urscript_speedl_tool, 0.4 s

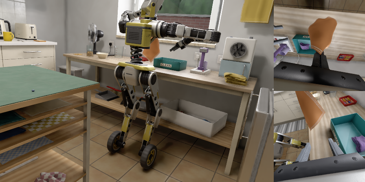R 340 134 1907, -65 62 45, 55 -3 83, 60. L 167 9 2000, 20 94 29, -75 -4 66, 2. Base. Camera 1121, 2 28 96, 100 -8 0

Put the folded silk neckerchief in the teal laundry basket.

speedl(in_tool([0.005, 0.006, 0.000, 0.03, 0.04, 0.01]), a=5) # right
rq_move(116) # right
speedl(in_tool([0.005, 0.006, 0.001, -0.01, 0.04, 0.71]), a=5) # left
rq_move(244) # left
set_base([0.000, 0.000, 0.000])
